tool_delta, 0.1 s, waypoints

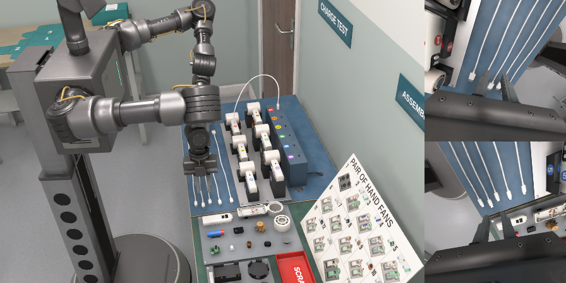R -106 1029 1167, 3 99 -12, 100 -3 -2, 25. L -116 1045 1552, -5 100 0, -94 -5 -33, 26. Base. Camera 1105, -4 58 81, 100 8 0

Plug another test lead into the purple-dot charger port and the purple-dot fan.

R502497510501490496491 L487508506499484507491 B500500499
